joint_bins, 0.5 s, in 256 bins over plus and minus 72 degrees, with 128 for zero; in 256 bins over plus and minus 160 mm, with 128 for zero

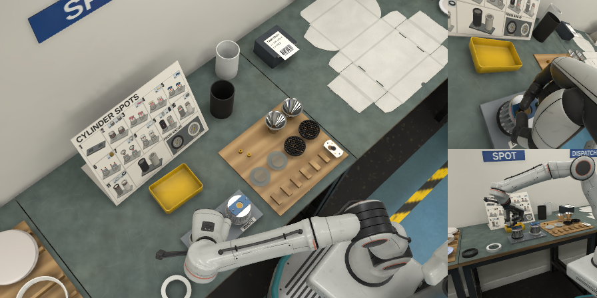R joints -52 21 85 -69 106 81, 505 352 88, 1 0 -100, 55 -84 0, 0, tips 24 52 154, 26 80 157, 9 64 89, -14 61 80, -31 59 73. Torso joints 325. Base. Camera 214 678 1566, 26 -36 -89, -76 -65 4

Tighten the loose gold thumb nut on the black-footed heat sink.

131 142 107 119 162 133 1 128 124 130 128 132 131 128 128 128 128 128 128 128 128 128 128 128 128 128
